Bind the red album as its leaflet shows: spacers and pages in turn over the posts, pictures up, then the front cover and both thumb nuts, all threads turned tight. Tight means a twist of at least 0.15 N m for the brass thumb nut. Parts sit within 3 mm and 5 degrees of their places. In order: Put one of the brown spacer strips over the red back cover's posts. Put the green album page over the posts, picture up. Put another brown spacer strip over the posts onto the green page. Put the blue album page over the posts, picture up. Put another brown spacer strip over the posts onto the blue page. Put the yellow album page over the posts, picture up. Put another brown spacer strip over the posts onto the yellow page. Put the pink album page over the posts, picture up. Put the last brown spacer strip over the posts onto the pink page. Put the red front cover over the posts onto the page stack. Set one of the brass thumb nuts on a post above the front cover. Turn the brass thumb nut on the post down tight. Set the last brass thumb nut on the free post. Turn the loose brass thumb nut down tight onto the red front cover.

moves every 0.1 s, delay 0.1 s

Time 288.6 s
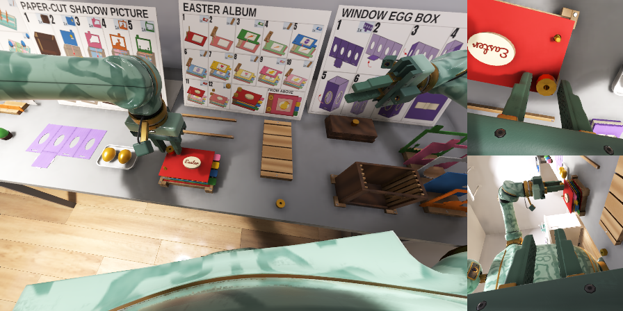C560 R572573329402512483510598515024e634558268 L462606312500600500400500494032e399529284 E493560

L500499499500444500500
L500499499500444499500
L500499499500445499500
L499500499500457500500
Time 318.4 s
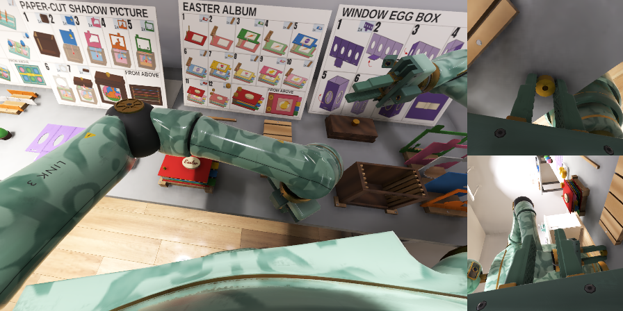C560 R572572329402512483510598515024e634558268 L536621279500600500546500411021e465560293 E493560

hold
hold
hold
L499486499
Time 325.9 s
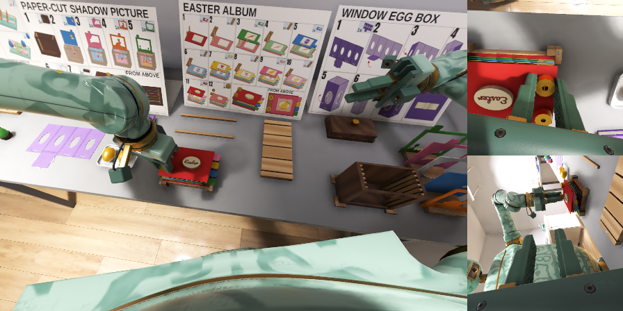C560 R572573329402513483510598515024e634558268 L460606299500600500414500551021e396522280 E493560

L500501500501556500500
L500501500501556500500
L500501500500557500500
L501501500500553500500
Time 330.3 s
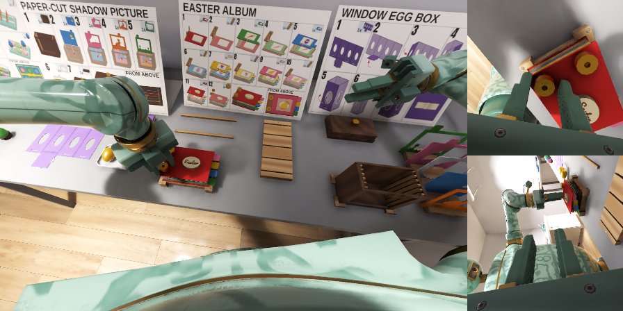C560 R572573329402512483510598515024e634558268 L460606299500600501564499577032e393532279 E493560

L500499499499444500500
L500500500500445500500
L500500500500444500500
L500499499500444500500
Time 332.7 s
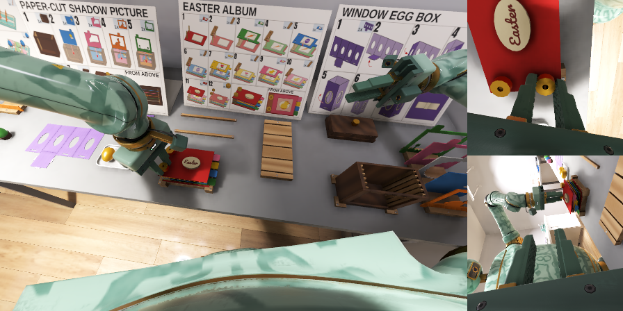C560 R572572329402512483510598515024e634558268 L460606299500600500450500413021e402511280 E493560

L501501500500547500500
L500501499500552500500
L500501499500552500500
L500502499500553500500
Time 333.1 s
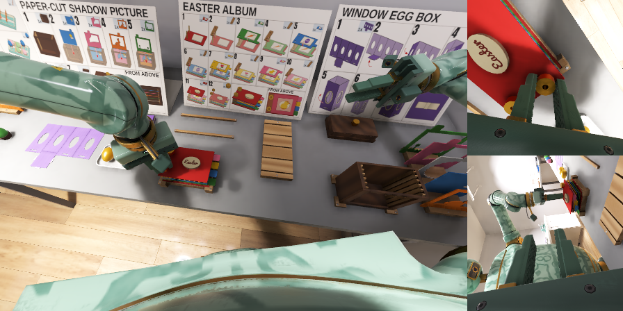C560 R572572329402512483510598515024e634558267 L460606299500600500405500469021e399516280 E493560

L500502499500553500500
L500502500500553500500
L500502500500553500500
L500502500500553500500
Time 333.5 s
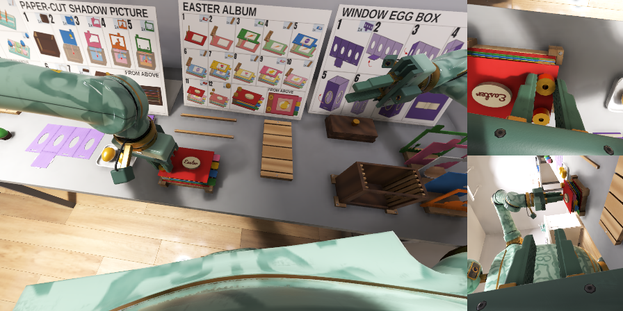C560 R572572329402512483510598515024e634558268 L460606299500600500410500545021e397521280 E493560

L500502500500553500500
L499502500500553500500
L499502500500552500500
L499502500501553500500
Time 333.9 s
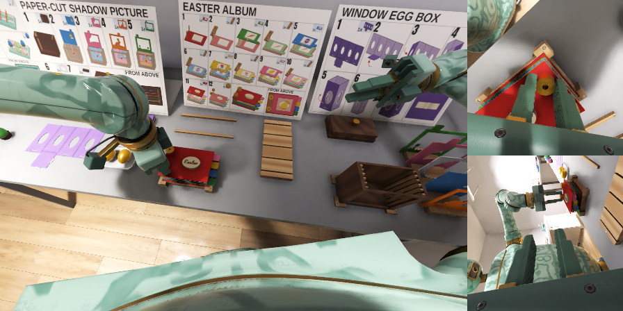C560 R572572329402512483510598515024e634558268 L460606299501600500467500595021e395526280 E493560

L499502500501553500500
L499502500501552501500
L499502500501553501500
L500502501500553500500
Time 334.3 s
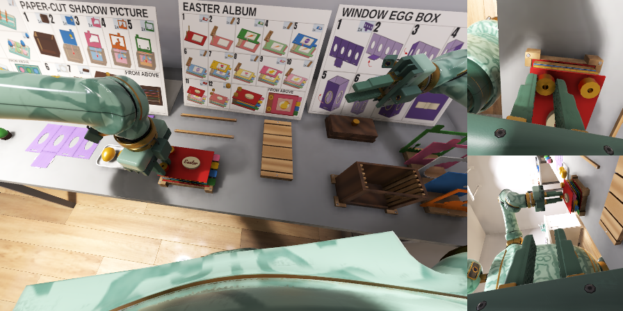C560 R572572329402512483510598515024e634558268 L460606299500600500544500590021e393530279 E493560

L500502501500553500500
L500502500501553500500
L500502501501552500500
L500502501500552500500
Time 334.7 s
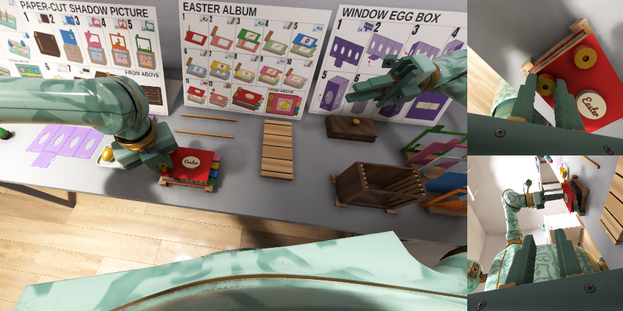C560 R572572329402513483510598515024e635558268 L460606299500600500594500534021e392535278 E493560

L500502501500553500500
L500502501501553500500
L501502501501552500500
L501502501501552500500
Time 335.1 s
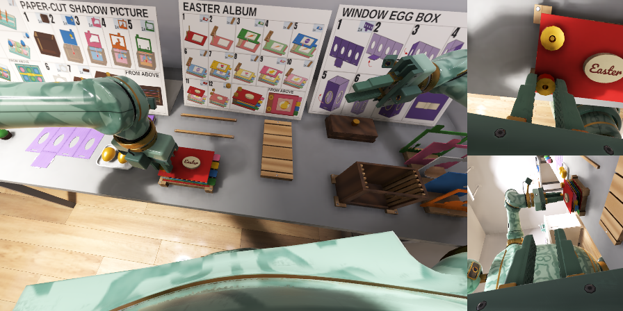C560 R572572329402513483510598515024e635558268 L460606299500600500591500458021e392539278 E493560

L501502501500553500500
L501502501500553500500
L501502501501553500500
L501502501501553500500
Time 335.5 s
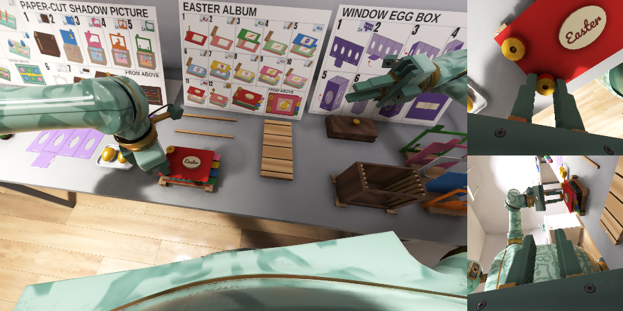C560 R572572329402513483510598515024e635558268 L460606299500600500535500406021e391544277 E493560

L501502501500541500500
L501502500500521500500
hold
hold
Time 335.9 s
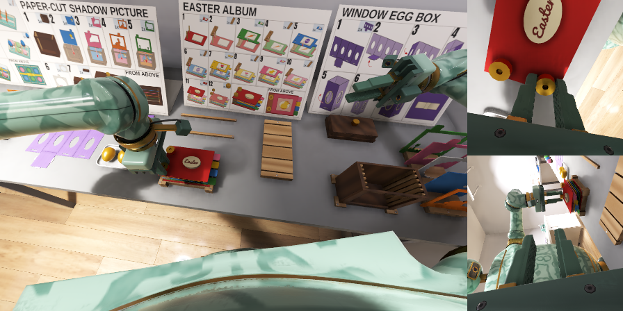C560 R572572329402513483510598515024e635558268 L460606299500600500497500400021e391546277 E493560

L501501500500500500511
hold
hold
hold
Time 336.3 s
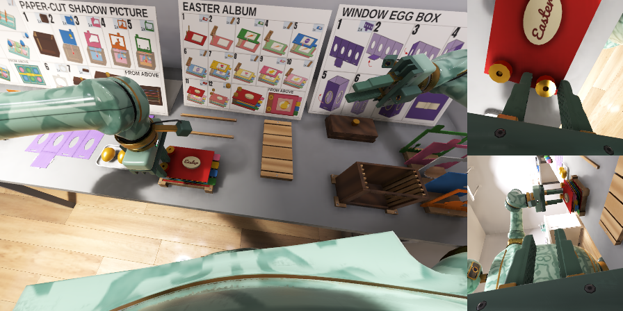C560 R572572329402512483510598515024e634558267 L460606299500600500497500400032e391546277 E493560

L500500499501496500500
L500500500500477500500
L500499500500456500500
L500498500500446499500
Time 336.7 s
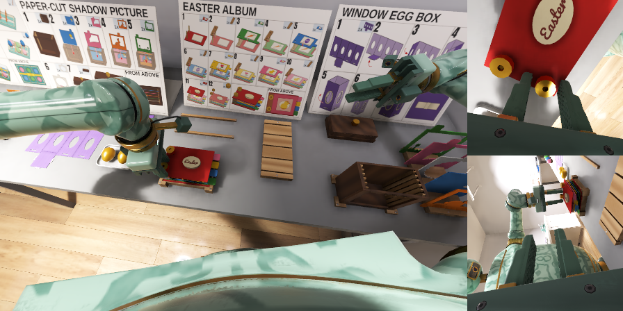C560 R572572329402512483510598515024e634558267 L460606299500600500530500405032e392545277 E493560

L500499499500445499500
L500499499500444500500
L500499499500444500500
L500499499500444500500
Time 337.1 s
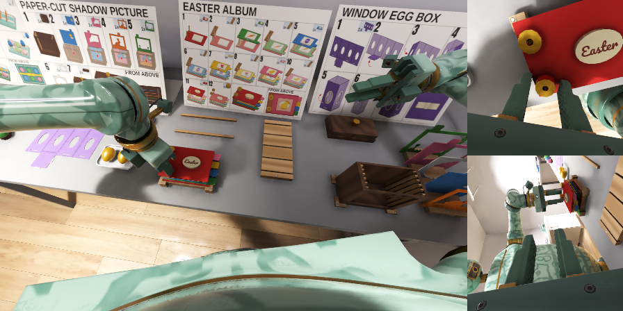C560 R572572329402512483510598515024e634558267 L460606299500600500590500457032e392540278 E493560

L500499499500445500500
L500499500500444500500
L500500500500444499500
L500500499500444499500
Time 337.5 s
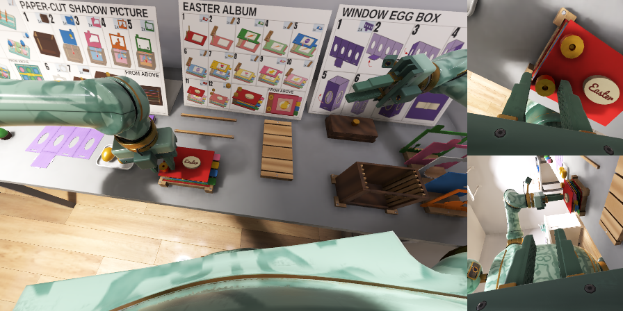C560 R572572329402512483510598515024e634558267 L460606299500600500593500537032e392535278 E493560

L500499499500444500500
L500499500500444500500e503485502
L500499500500445500500
L500499500500445500500
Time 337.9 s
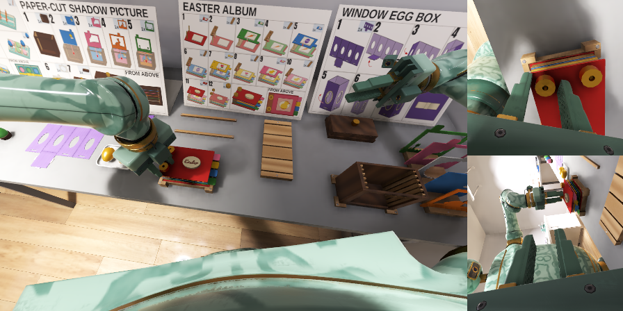C560 R572572329402512483510598515024e634558268 L460606299500600501536500593032e394530279 E493560

L500500499500444499500
L500500499500444499500
L500499499499445500500
L500499500499445500500
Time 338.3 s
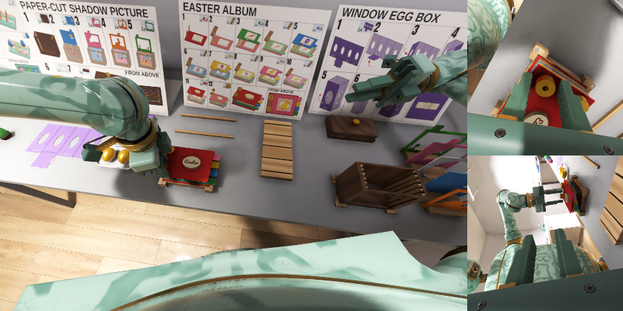C560 R572572329402512483510598515024e634558268 L461606299500600500456500590032e395525280 E493560

L500500500500444500500
L500500500500444500500
L500499499500445499500
L500499499500445499500
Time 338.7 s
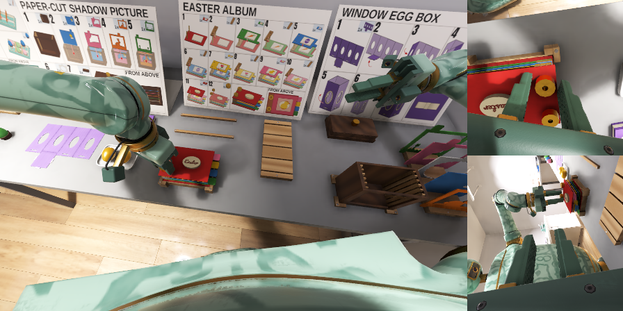C560 R572572329402512483510598515024e634558268 L461606299500600500404500529032e397520280 E493560

L499499499500445500500
L500500499500444500500
L500500500500444500500
L500499500500444500500
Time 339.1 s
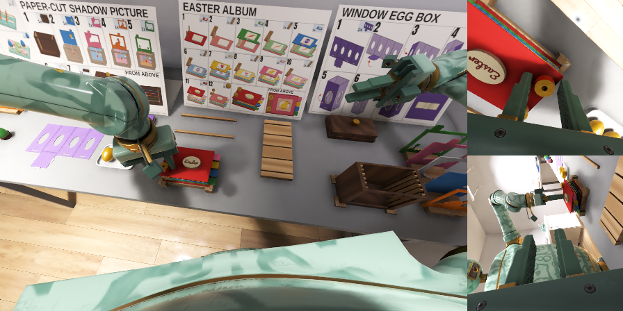C560 R572572329402512483510598515024e634558268 L460606299500600500414500449032e400515281 E493560

L500499499500449500500
L500499499500467500500
hold
hold
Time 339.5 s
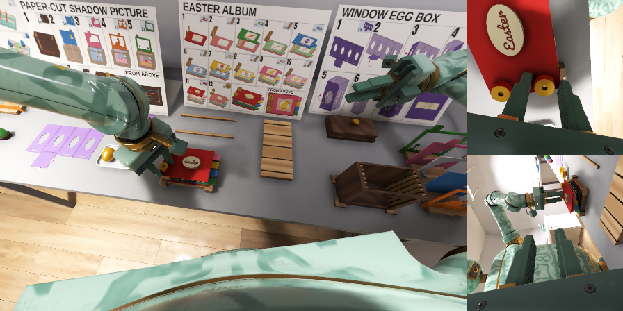C560 R572572329402512483510598515024e634558268 L460606299500600500448500414032e402511281 E493560

L500500500500500500468
hold
hold
hold
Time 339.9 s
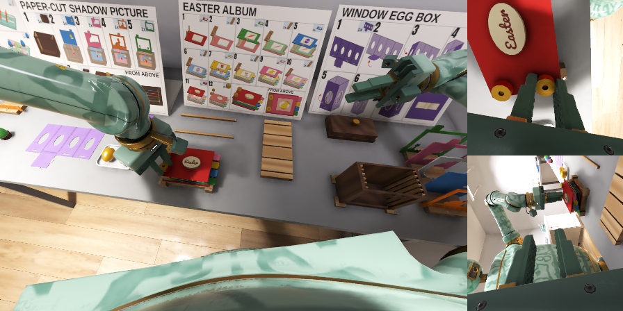C560 R572572329402512483510598515024e634558268 L460606299500600500449500414021e402511281 E493560

L500500499500504500500
L500500499500522500500
L500500499500542500500
L500501500500551500500
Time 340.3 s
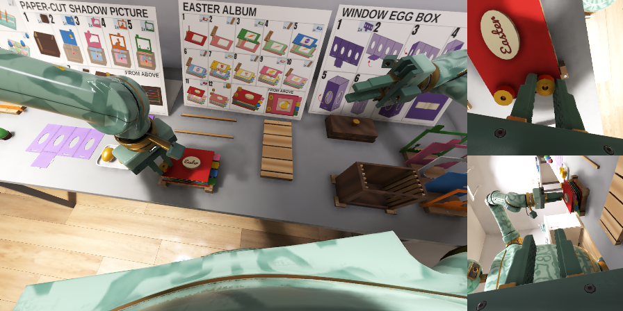C560 R572573329402512483510598515024e634558268 L460606299500600500424500435021e401514281 E493560

L500501500500552500500
L500501500500553500500
L501502500500553500500
L501502500500553500500
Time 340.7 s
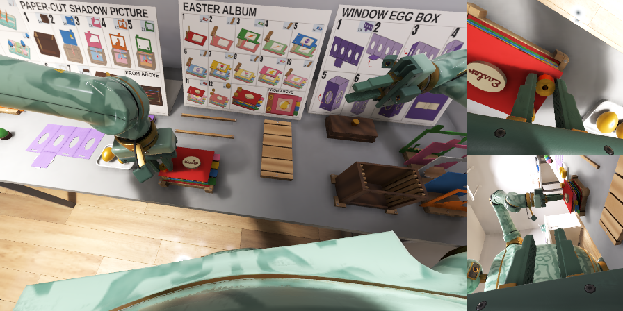C560 R572572329402513483510598515024e634558268 L461606299500600500400500506021e398519280 E493560

L501502500500553500500
L501502500500552500500
L501502500500552500500
L501502500500553500500
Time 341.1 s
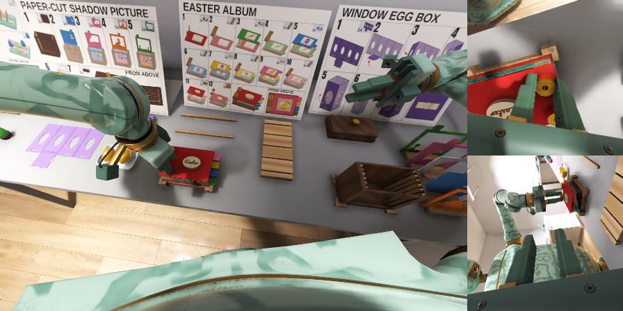C560 R572572329402513483510598515024e634558268 L461606299500600500433500575021e396524280 E493560

L501502499500553500500
L501502499500553500500
L501502499500552500500
L501502499500553500500
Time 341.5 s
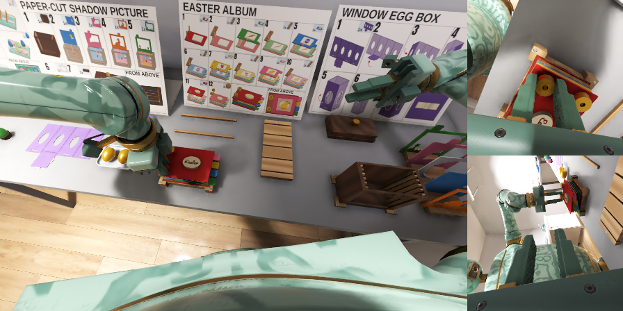C560 R572572329402513483510598515024e634558268 L461606299500600500505500600021e394528280 E493560

L501502499500553500500
L501502499500553500500
L501502499500552500500
L501502499500552500500
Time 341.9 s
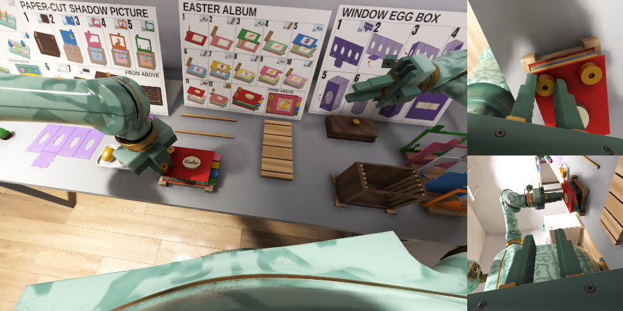C560 R572572329402513483510598515024e635558268 L461606299500600500574500568021e393533279 E493560

L501502499500553500500
L501502499500553500500
L501502499500553500500
L500502499500552500500
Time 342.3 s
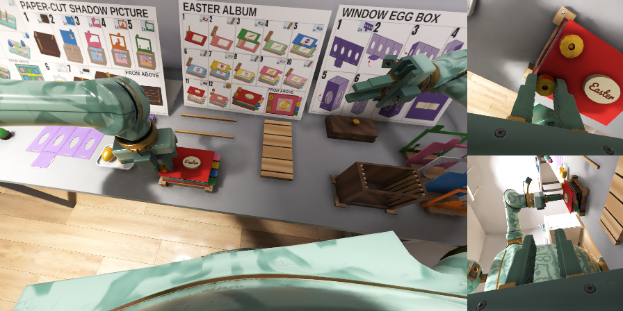C560 R572572329402513483510598515024e635558268 L461606299500600500600500496021e392537278 E493560

L500502499500553500500
L500502499500553500500
L500502500500553500500
L500502500500553500500
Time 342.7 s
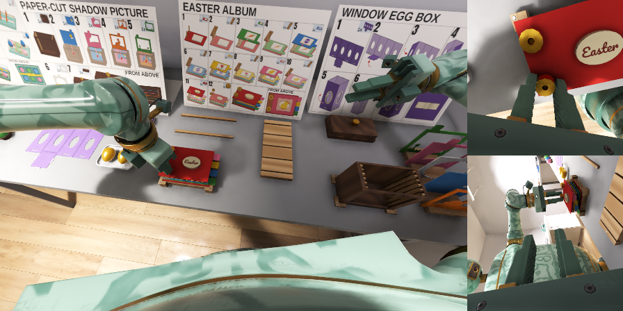C560 R572572329402513483510598515024e634558268 L460606299500600500569500427021e391542277 E493560

L500502500500553501500
L500502500500553501500
L501502500500549500500
L500502500500531500500
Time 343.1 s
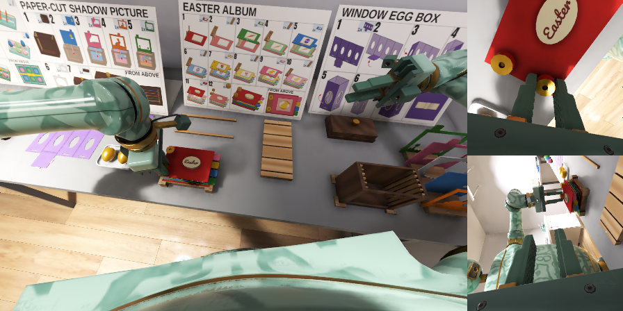C560 R572572329402513483510598515024e634558268 L460606299500600500499500400021e391546277 E493560

hold
L500502500500502500500
hold
hold
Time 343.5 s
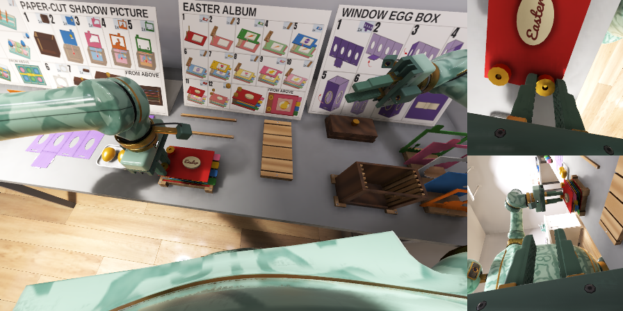C560 R572572329402512483510598515024e634558268 L460606299500600500488500401021e391547277 E493560

L500502500500499500511
hold
hold
hold
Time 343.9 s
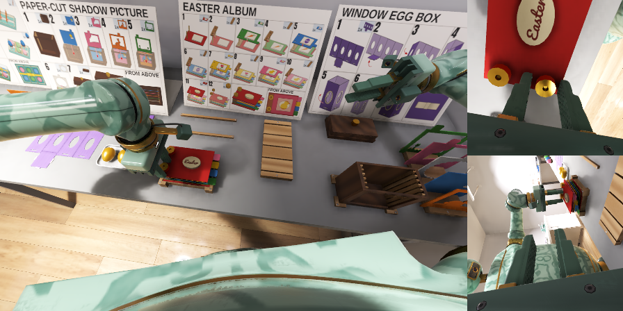C560 R572572329402512483510598515024e634558267 L460607299500600500489500401032e391547276 E493560

L501499499501496500500
L501499499500477500500
L500499499500457499500
L500498500500447499500
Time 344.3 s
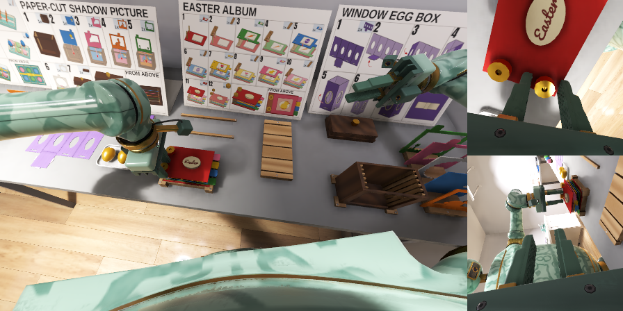C560 R572572329402512483510598515024e634558268 L461607298500600500521500402032e391545277 E493560

L500498499500444500500
L500499499500444500500
L500499499500444500500
L500499499500445499500e502485502
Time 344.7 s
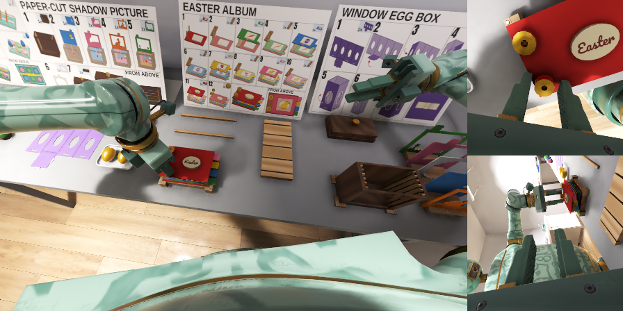C560 R572572329402512483510598515024e634558268 L461606298500600500586500449032e392541278 E493560

L500499499500445499500
L500499500500444500500
L500500500500444500500
L500500499500445500500
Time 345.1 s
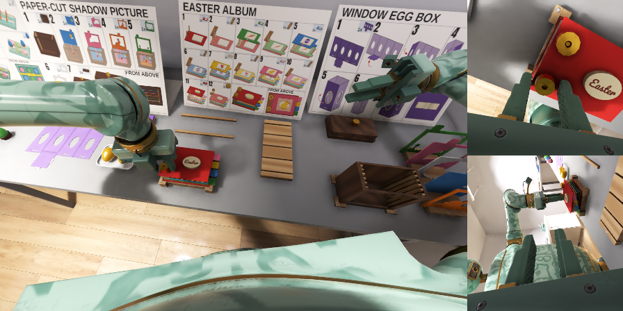C560 R572572329402512483510598515024e634558268 L461606298500600500596500528032e393535279 E493560

L500499499500444500500
L501499500500445499500
L501500500500444499500
L500500500499445500500
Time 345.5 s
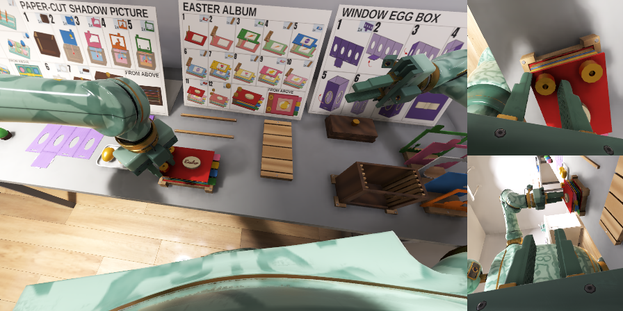C560 R572572329402512483510598515024e634558268 L461606299500600501544499590032e394530279 E493560

L499499500499445500500
L500499500500444500500
L500499500500444500500
L500500499500445500500
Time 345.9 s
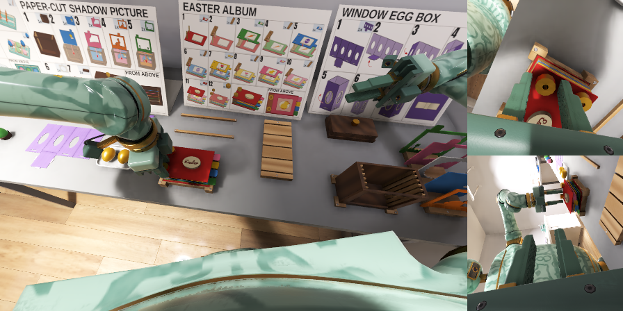C560 R572572329402512483510598515024e634558268 L461606299500600500464500593032e396526280 E493560

L499500500500445499500
L500499500500445499500
L500499499500444500500
L500499499500444500500
